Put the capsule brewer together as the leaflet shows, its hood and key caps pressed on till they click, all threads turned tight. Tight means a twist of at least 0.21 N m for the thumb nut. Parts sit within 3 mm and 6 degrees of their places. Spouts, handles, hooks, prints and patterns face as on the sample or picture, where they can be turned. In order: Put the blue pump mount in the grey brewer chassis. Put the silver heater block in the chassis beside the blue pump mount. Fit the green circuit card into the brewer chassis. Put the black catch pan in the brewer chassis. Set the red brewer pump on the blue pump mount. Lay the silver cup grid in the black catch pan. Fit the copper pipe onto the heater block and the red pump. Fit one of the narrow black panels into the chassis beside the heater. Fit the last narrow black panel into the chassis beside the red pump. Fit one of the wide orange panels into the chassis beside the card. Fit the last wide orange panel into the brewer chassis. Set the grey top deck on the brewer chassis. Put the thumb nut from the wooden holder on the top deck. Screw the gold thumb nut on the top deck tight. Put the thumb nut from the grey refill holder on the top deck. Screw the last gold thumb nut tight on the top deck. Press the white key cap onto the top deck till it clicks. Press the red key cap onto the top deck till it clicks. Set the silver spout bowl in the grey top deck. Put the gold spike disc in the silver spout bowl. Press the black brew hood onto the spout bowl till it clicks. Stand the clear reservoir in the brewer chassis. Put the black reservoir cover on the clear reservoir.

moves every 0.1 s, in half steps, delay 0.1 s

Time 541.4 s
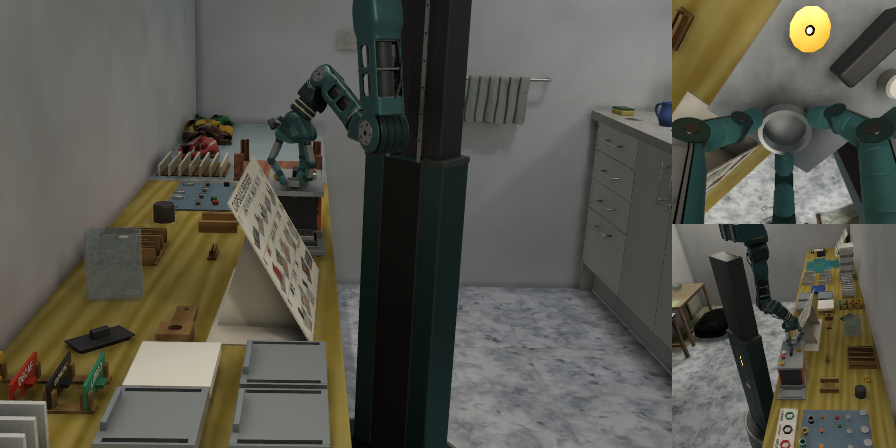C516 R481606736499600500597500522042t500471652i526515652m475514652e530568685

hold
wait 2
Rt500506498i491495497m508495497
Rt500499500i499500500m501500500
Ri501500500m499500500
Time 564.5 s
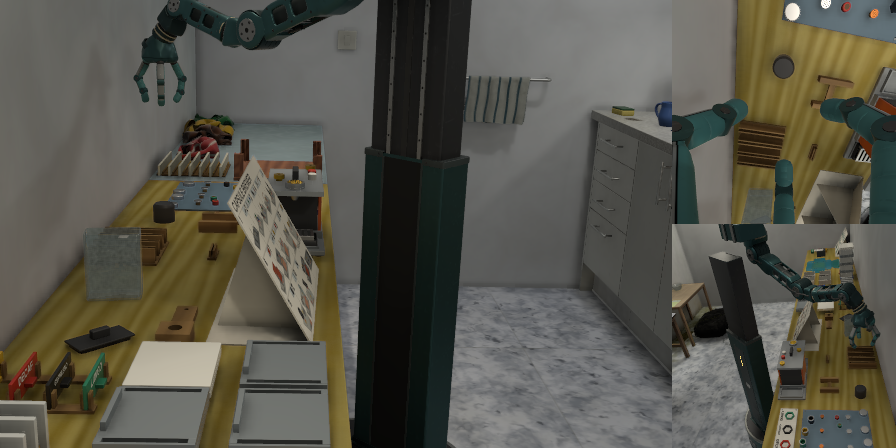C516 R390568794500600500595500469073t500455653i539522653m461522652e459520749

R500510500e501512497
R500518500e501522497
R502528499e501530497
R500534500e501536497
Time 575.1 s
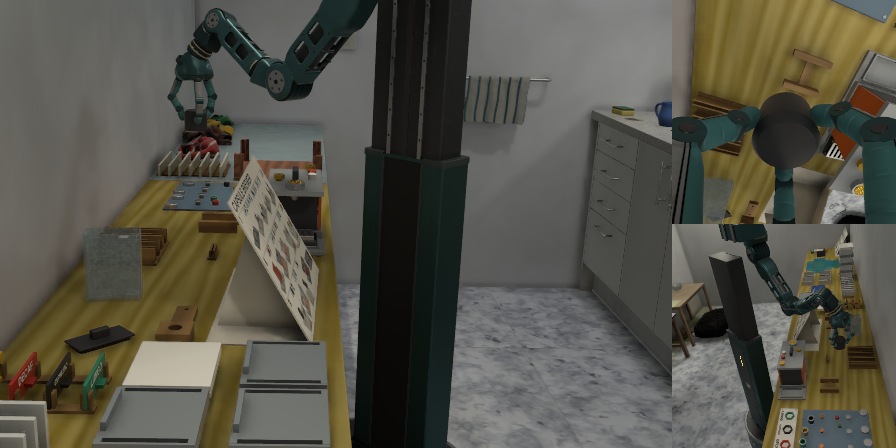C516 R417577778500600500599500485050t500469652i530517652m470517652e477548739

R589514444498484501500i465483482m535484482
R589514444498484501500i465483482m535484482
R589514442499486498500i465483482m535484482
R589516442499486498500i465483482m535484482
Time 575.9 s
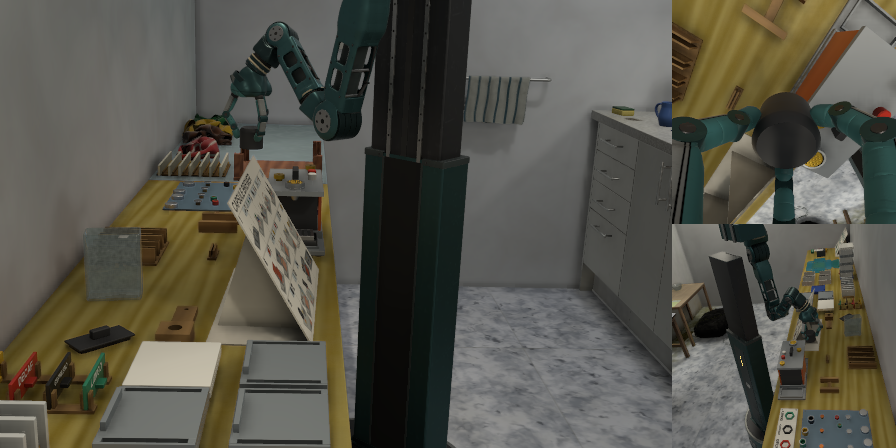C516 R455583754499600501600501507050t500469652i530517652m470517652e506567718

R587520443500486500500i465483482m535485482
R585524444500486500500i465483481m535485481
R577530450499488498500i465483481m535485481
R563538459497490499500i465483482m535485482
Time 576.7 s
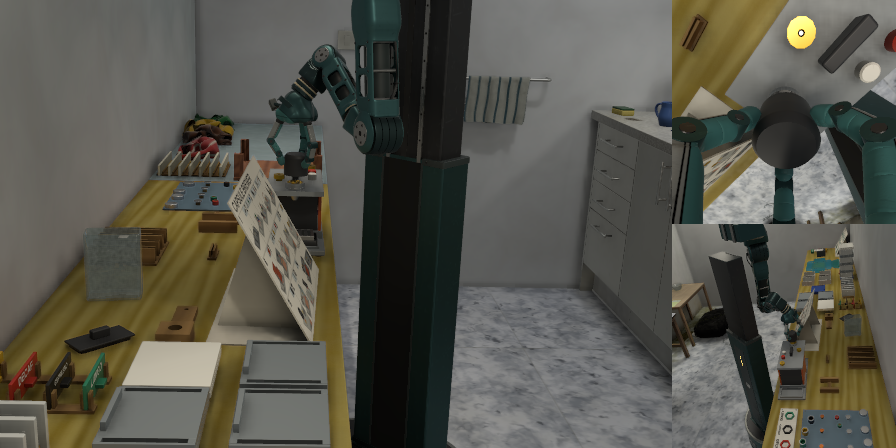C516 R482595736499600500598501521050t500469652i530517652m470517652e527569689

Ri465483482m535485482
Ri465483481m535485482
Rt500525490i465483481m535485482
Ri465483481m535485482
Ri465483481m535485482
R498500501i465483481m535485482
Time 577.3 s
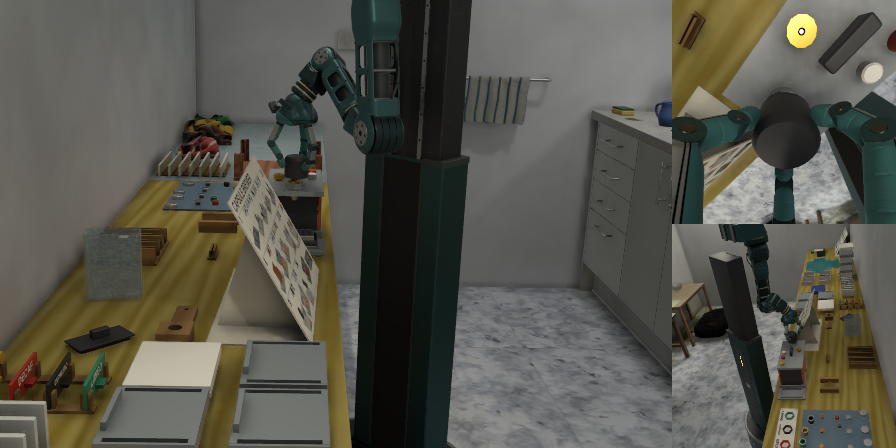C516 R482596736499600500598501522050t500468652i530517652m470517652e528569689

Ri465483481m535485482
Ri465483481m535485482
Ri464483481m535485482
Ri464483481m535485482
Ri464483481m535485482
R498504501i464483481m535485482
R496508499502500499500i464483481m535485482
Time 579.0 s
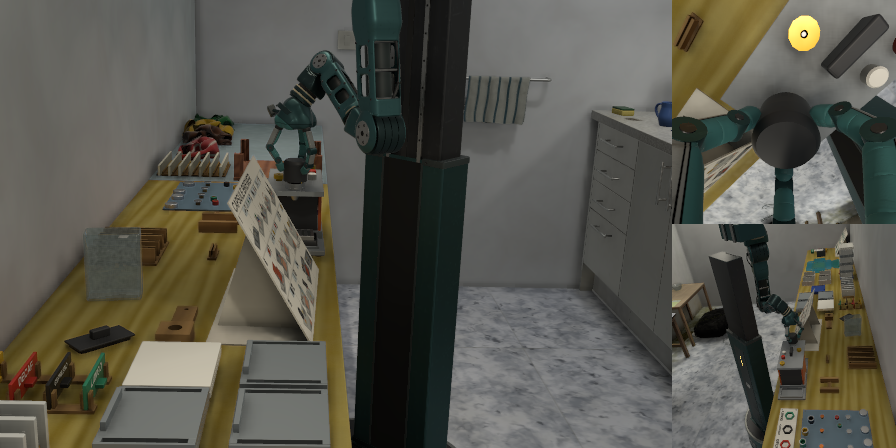C516 R481598736500600501598500522050t500468652i530517652m470517652e528568688

R500510500i464483481m536486482
R500510500i464483481m536486482
R500510500t500524490i464483481m536486482
R500508500i464483481m536486482
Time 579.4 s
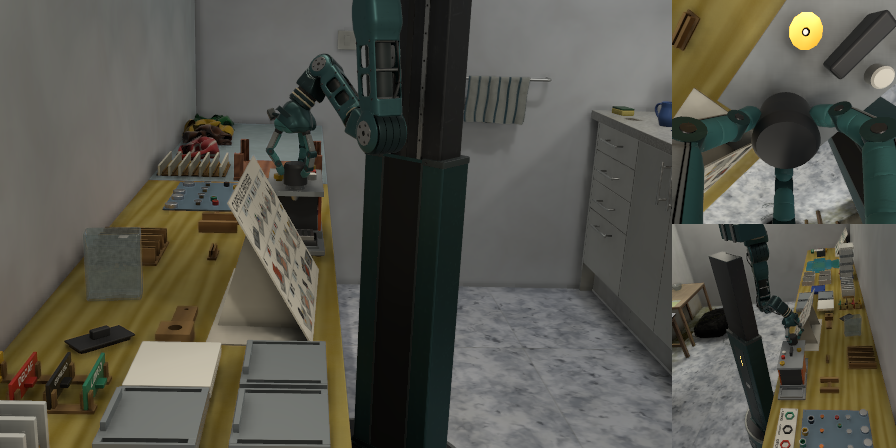C516 R481600736500600501598500522050t500468652i530517652m470517652e529568687

Ri464483481m536486482
Ri464483481m536486482
Ri464483481m536486482
Rt500526488i462482478m538484479
R500506500t500528488i460481477m539483478
R500512500t500528487i460481476m540483477
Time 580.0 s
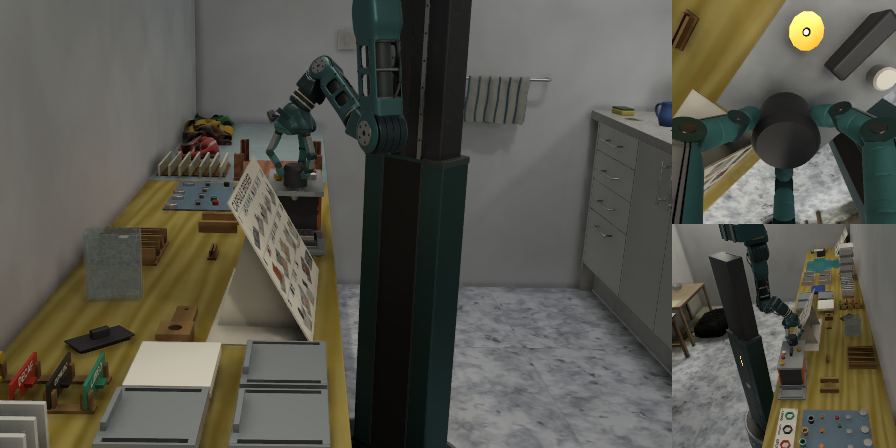C516 R481601736500600501598500522050t500468652i530517652m470517652e529568687

R500514500i460481476m540483477
R500516500i460480476m540483477
R500520500i461481477m540483477
R500524500t500530485i463479478m536479479
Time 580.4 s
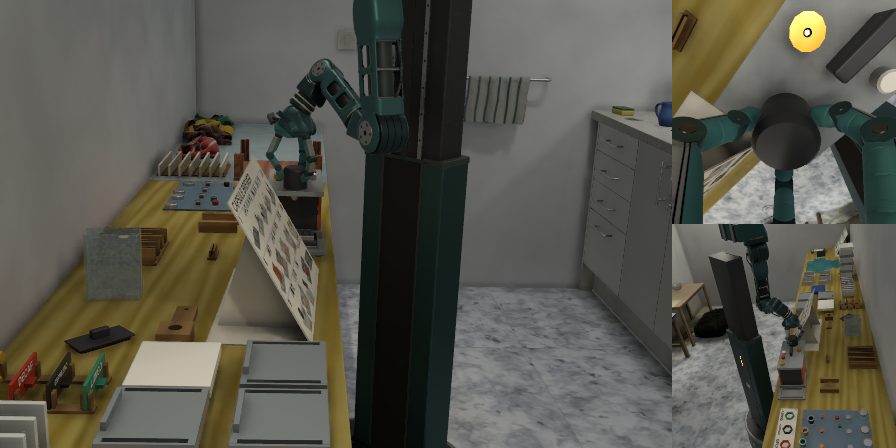C516 R481603736500600501598500522050t500469652i530517652m470517651e530568686

R499524498
R499522498497500499500
hold
hold
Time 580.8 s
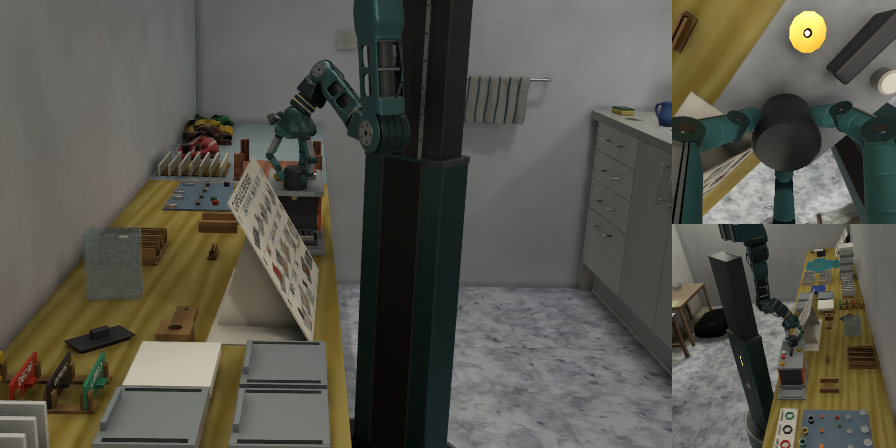C516 R481603736499600501598501522050t500469651i530517651m470517651e530568686

R501514497
R501506497
R499500498
R499494498
hold
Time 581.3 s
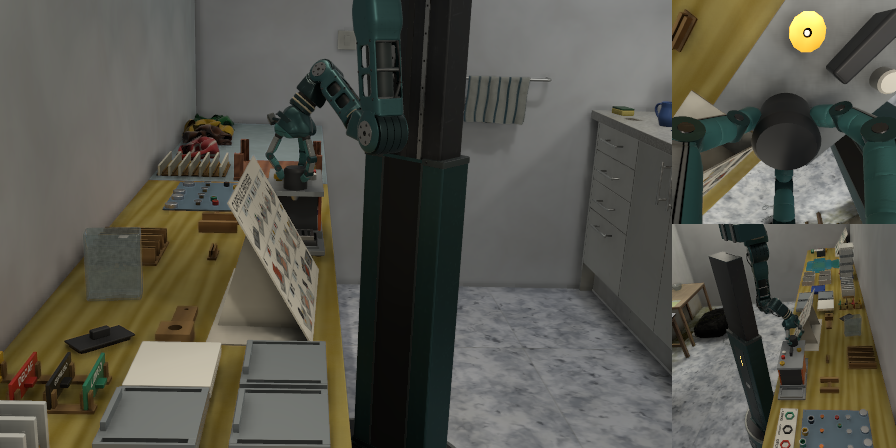C516 R481603736500600500598500522050t500469651i530517651m470517651e529568686

hold
Rt500523491i471483486m529483487
Rt500508498i489494497m510494497
Rt500499500i500500501m499500500
Ri501500500
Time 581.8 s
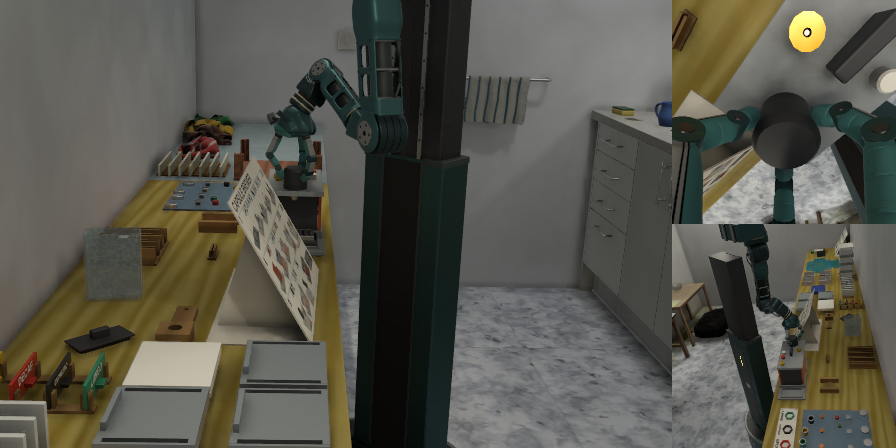C516 R481603736500600500598500522052t500468652i531518652m469518652e529568686

Rt500499499i501500499m499501499
Rt500498499i501500499m499501499
Rt500495500i503501499m496502500
Rt500494501i503502500m496502501
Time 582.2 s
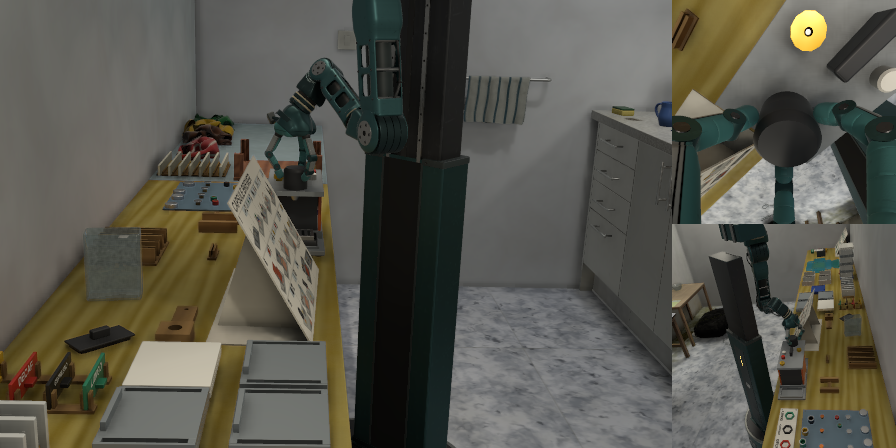C516 R481602736500600500598500522057t500465651i533519652m467519651e529568686

Rt500495501m498501501
Rt500497501
hold
hold
R500476500
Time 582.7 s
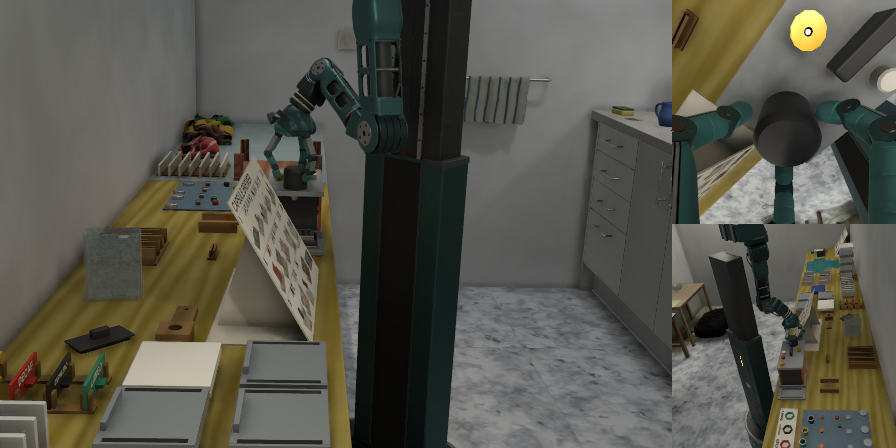C516 R481602736500600500598500522065t500459652i536521652m465520652e529568686

R500452500m499500500
R495448497
R486458494500498500500
R467468483498494501500
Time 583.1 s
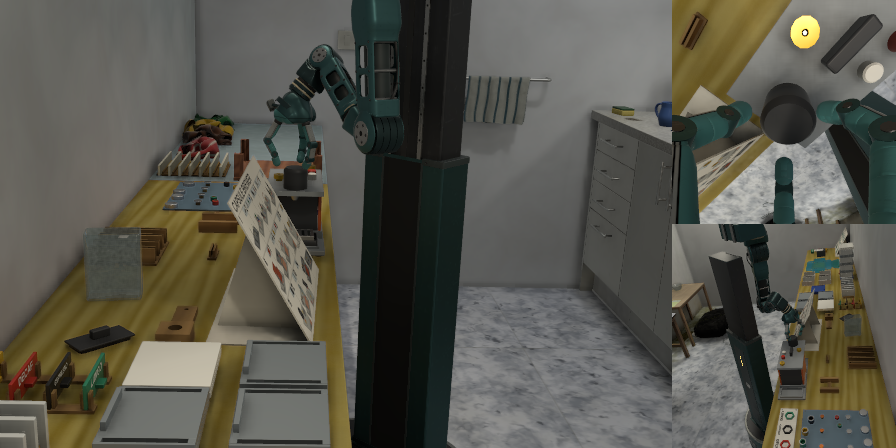C516 R480594736500600500598500522066t500459652i536521652m464521652e528569690

R447476473496490499500
R428484460496488499500
R415490451497486499500
R411496444498486501500
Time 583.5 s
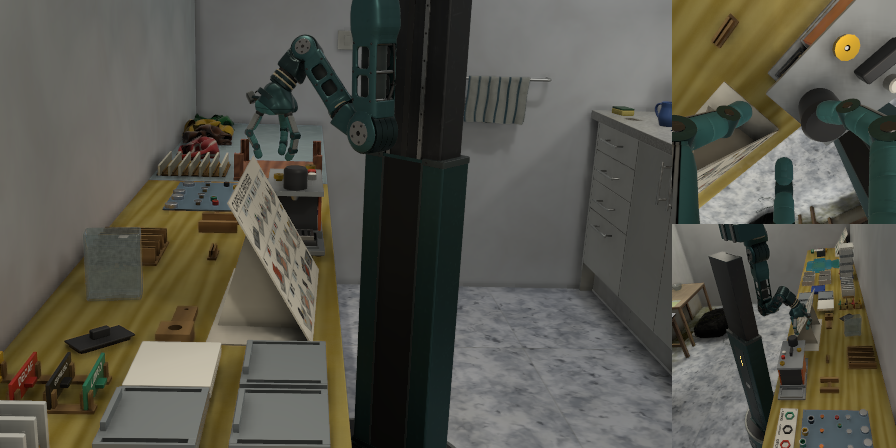C516 R468589729501600499596500529066t500459652i536521652m464521652e525570698

R410500443498486501500
R412504440498486501500
R413504438498486501500t500496500i503501500m497502500
R414506435498488501500t500491500i507504500m492504500
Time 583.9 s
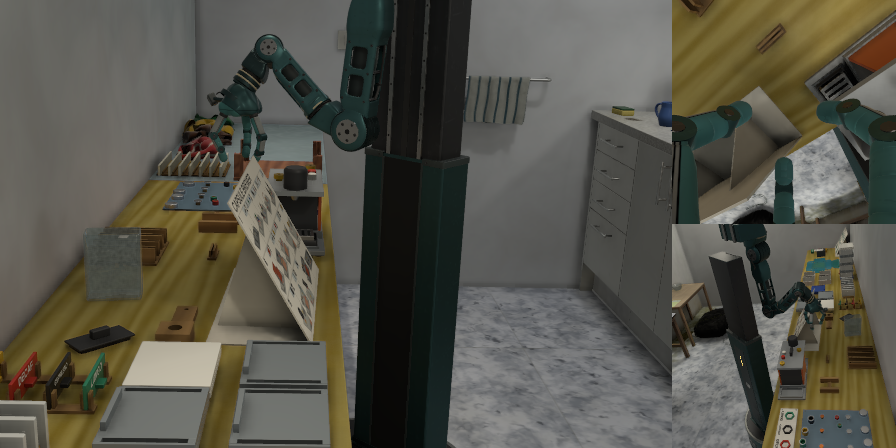C516 R449589716502600498592499539066t500459652i536521652m464521652e515570704

R417510432499488503500t500486500i512507500m488507500
R421512429499488503500t500484500i515509500m485508500
R424512428501488502500t500483500i516509500m484509500
R426514425501488502500t500482500i516509500m484509500
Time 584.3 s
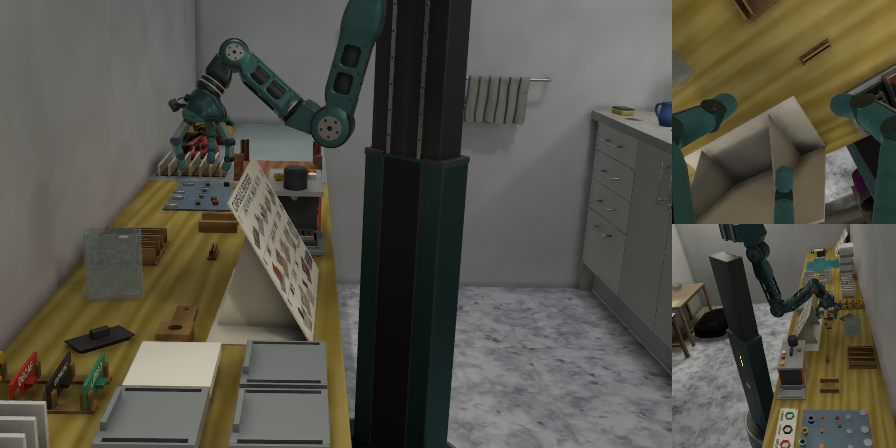C516 R431591701502600498588499548097t500443653i549528652m451528652e503568704

R426514425501488502500t500483500i516509500m484509500
R428514424501488502500t500488500i512507500m488507500
R428516424501490502500t500491500
R428518424499490503500
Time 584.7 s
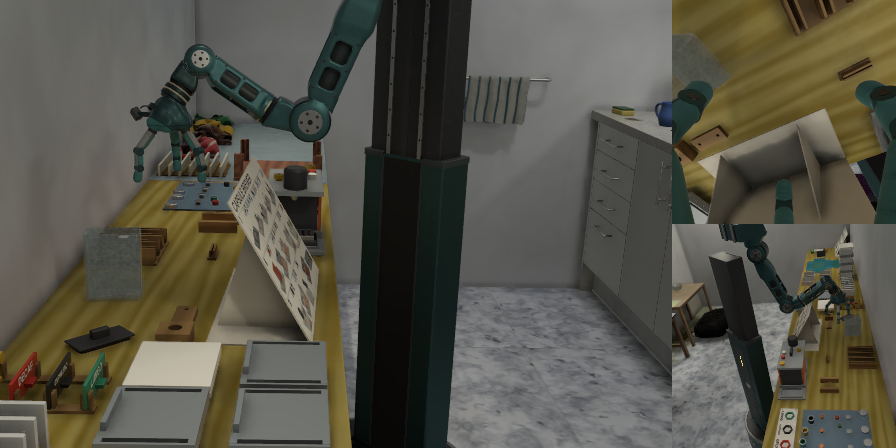C516 R416594684502600499583499555139t500423653i567539652m433539652e490565700

R428518424499490504500t500498500
R430522424501490504500t500501500
R433528427501490502500
R445536440501492502500
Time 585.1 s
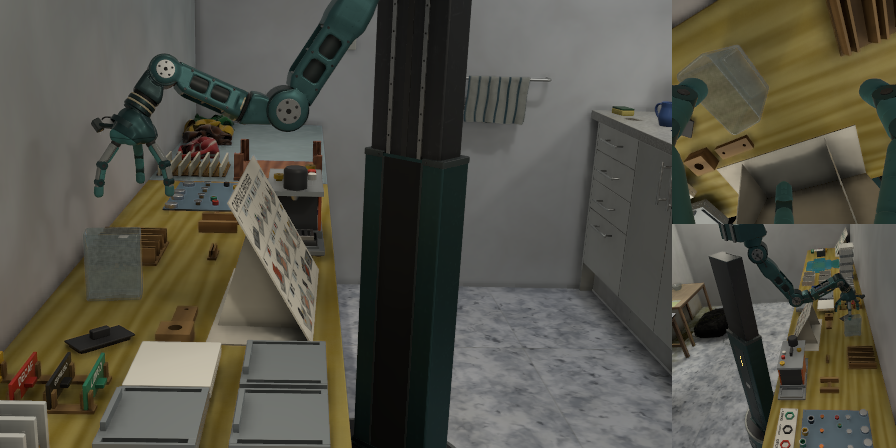C516 R400598668501600500579499561143t500420653i569540652m431540652e478558693

R458542455501494504500
R476540476
R489532493499498503500
R497518499
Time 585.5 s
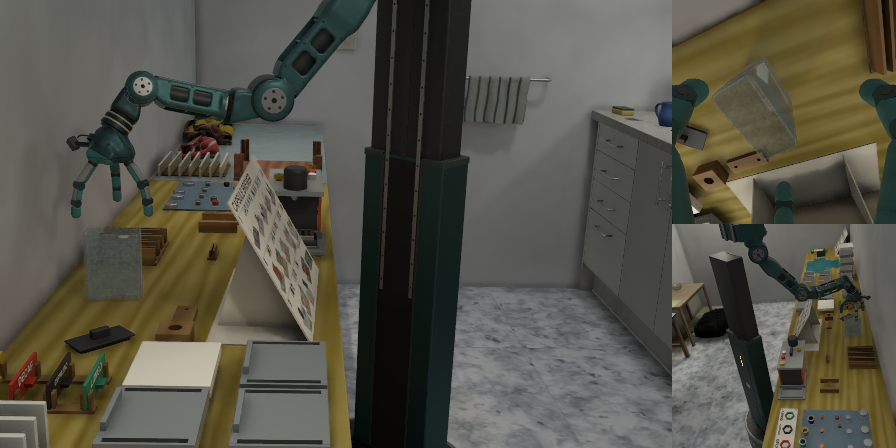C516 R393606659500600501577499564142t500421653i569540652m431540652e470552688

R501506502
hold
hold
R499516503500502500500
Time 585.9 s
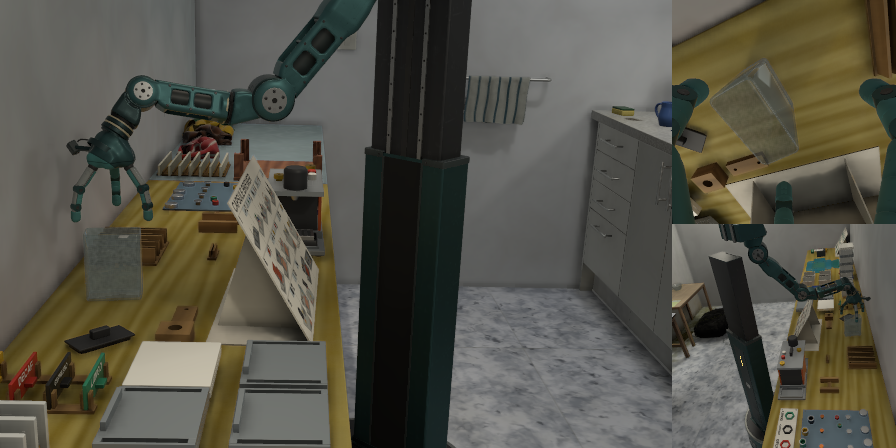C516 R393608659500600500576500565142t500421653i569540652m431540652e470552688

R499532504
R501538504500502500500
R501536502
R500538500
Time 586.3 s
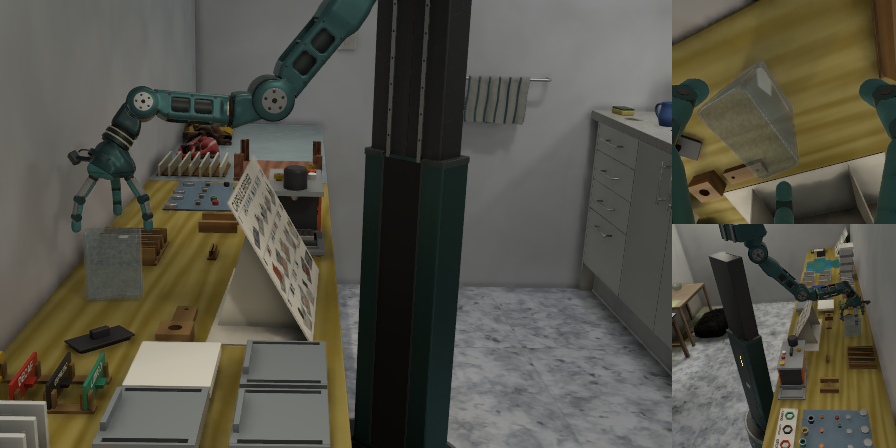C516 R393614660500600500577500564142t500421653i569540652m431540652e470552688

R499534498
R500522500
hold
hold
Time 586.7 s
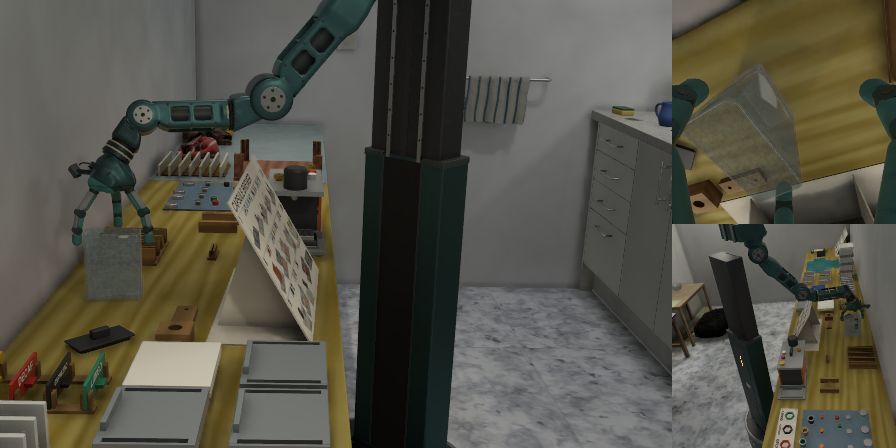C516 R393620659500600500577500564142t500421653i569540652m431540652e469552688

Rt500502500i497498500m503498500
Rt500508500i493496500m508496500
Rt500511500i490494500m510494500
Rt500510500i490494500m510494500
Rt500498500i490494500m501500500
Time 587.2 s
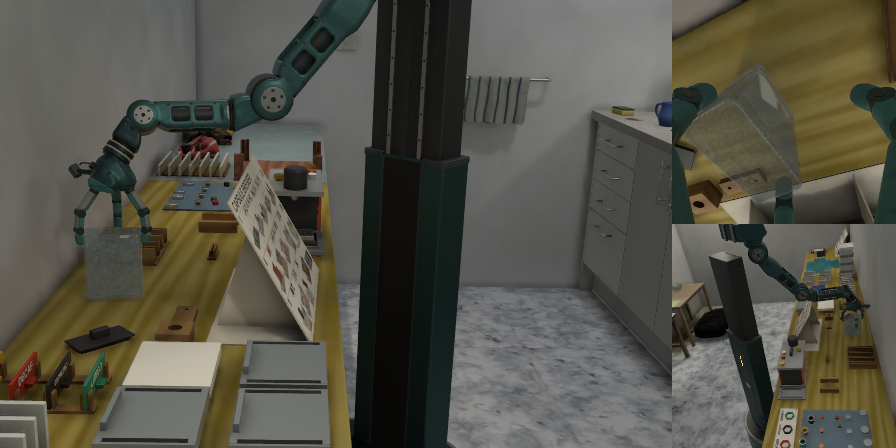C516 R393620660500600500577500564125t500429653i560535652m439536652e469552688

Rt500494500i490494500m499500500
Rt500494500i490494500
Rt500504500i497498500m505497501
Rt500515501i490494500m516491502
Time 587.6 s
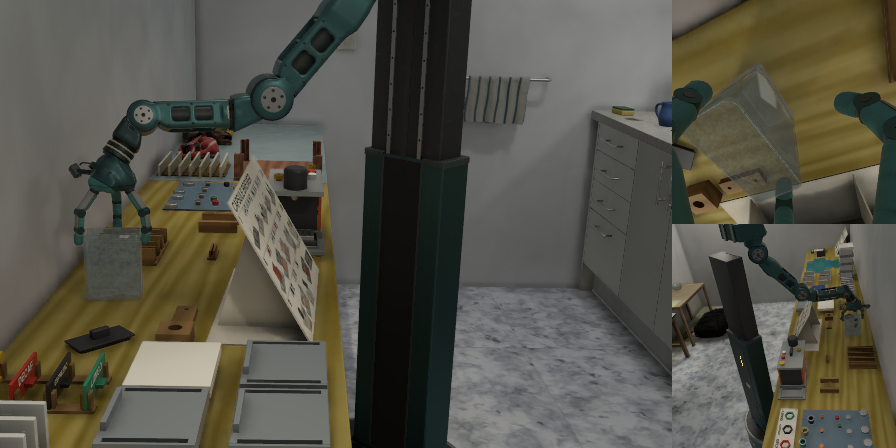C516 R393620660500600500577500564120t500423653i549528652m438536652e469552688

Rt500522501i482490498m525486500
Rt500522501i480489497m528484499
R500500500t500520501
Ri494497499m527485500
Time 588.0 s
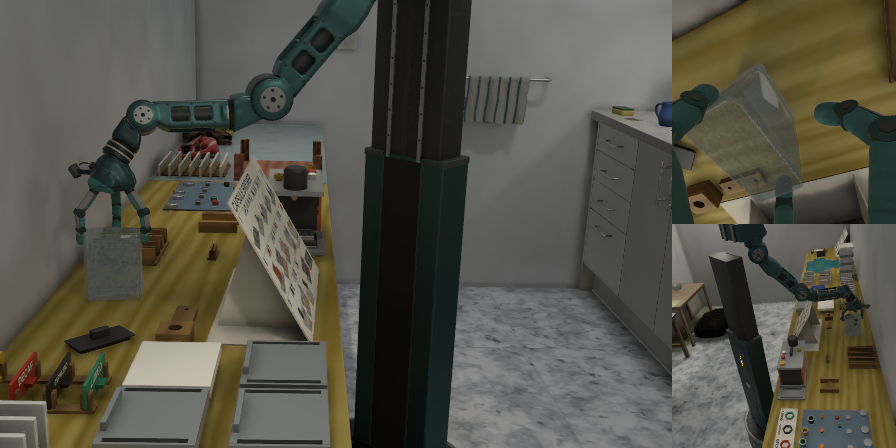C516 R393620659500600500577500564100t500430653i531518650m440534652e469552688

hold
hold
R501482502
R502464508
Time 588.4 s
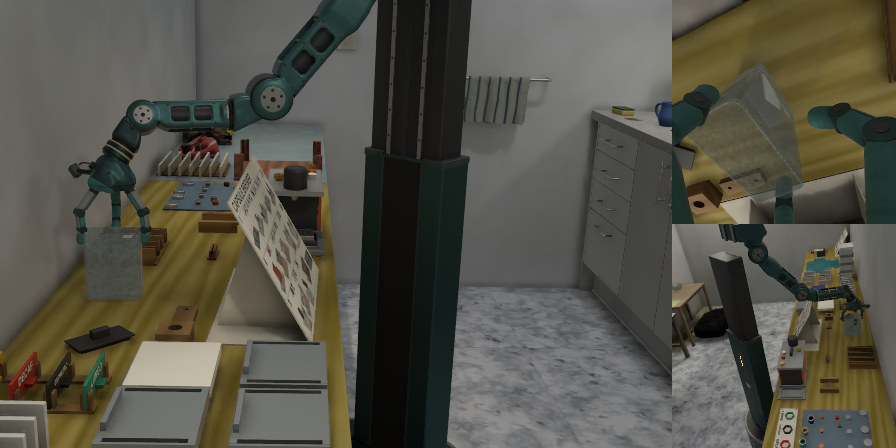C516 R393620660500600500577500564098t500430652i528516650m440535653e469552688

R503454524
R508454544t500518501i501500500m528485499
R516456569499500498500m528485499
R521462586m528486499
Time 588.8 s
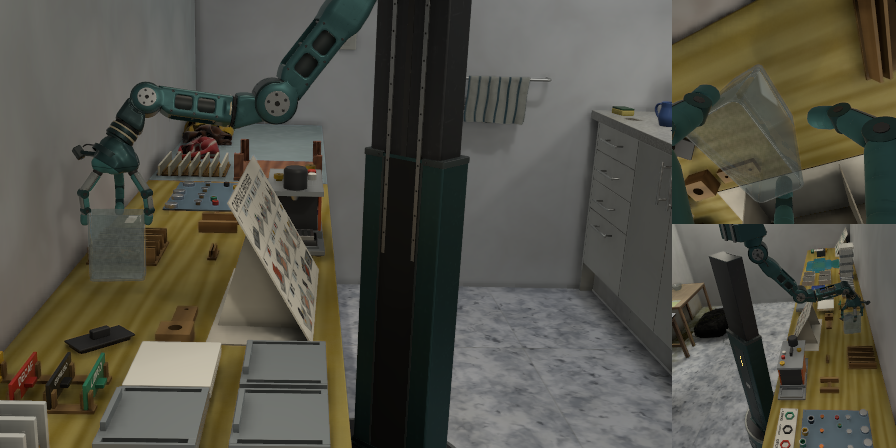C516 R394610666500600500577500564098t500430652i528516650m439535652e472554691

R524468595m529486499
R525474599m529486499
R528480600m529486499
R530484600500502500500m529486499
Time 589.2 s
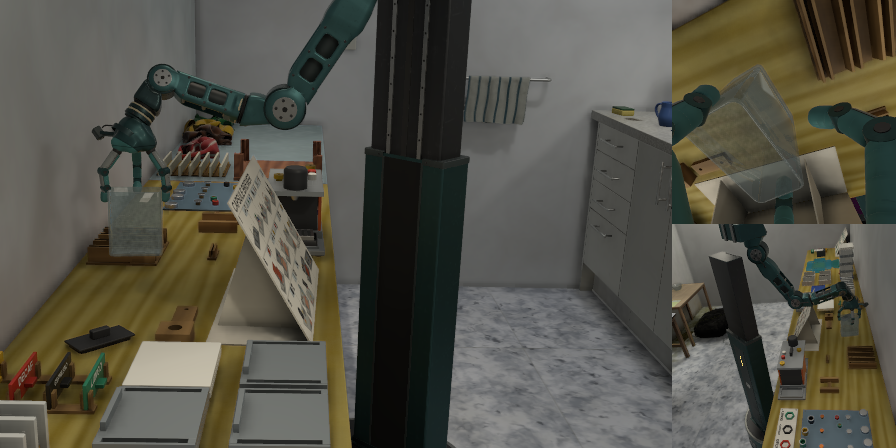C516 R399604687500600500577500564099t500430652i529517650m439535652e477558699

R530488600m529487499
R530492602m529487499
R530494602m529487499
R530494602m529487499
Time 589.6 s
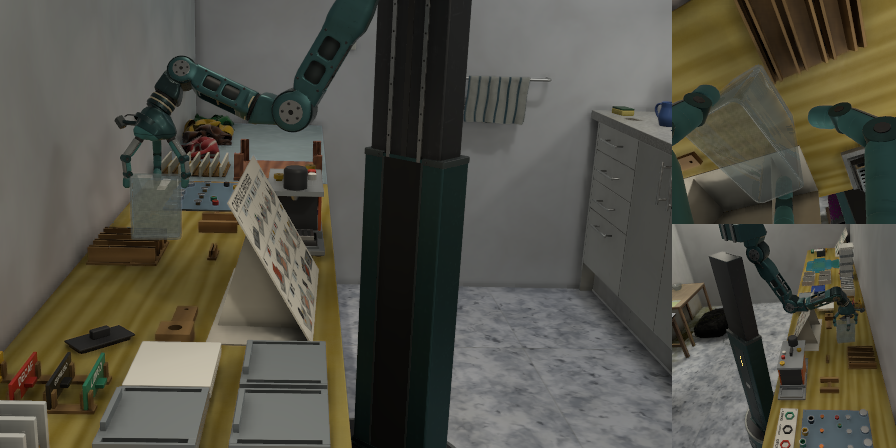C516 R406601709500600500578501563099t500430652i529517650m439535652e482561708

R530494602499502498500t499518501m529487499
R532496599m529488500
R532496599502502499500m530488500
R532494599t499518502m530488500
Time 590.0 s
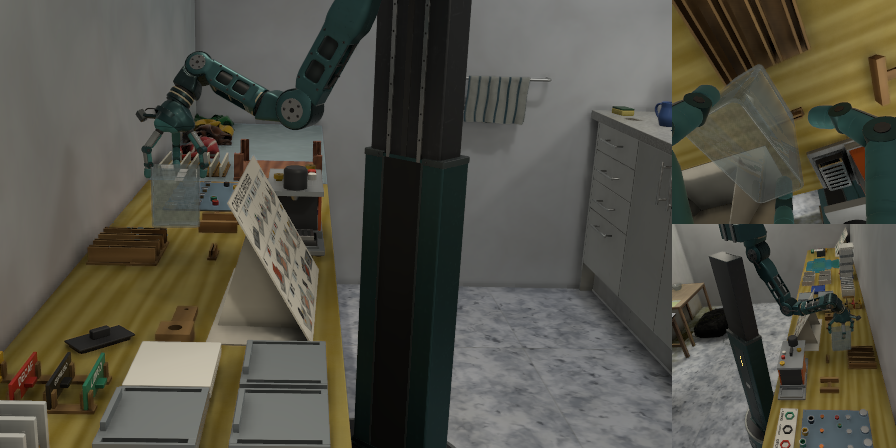C516 R412601731500600499578500562099t500431652i529517650m439535652e484561716

R532494601t499518502m530488500
R534496600500502500500t499518502m530488500
R534496600t499518501m530489499
R535494598t499518501m530489499
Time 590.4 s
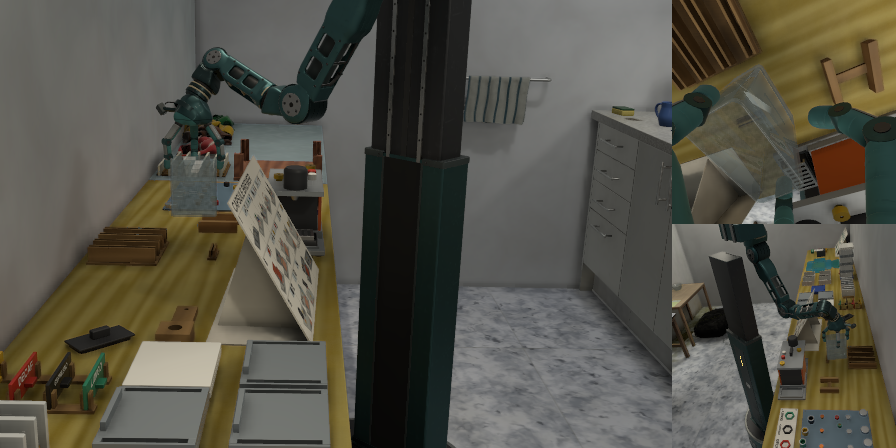C516 R419600752500600500579501561099t500430652i529517650m439535652e486559725

R535492598502502499500t499518501m530489499
R535494598t499518502m530489500
R538494599500502500500t499518502m530489500
R540494599500502500500t499518502m531490500
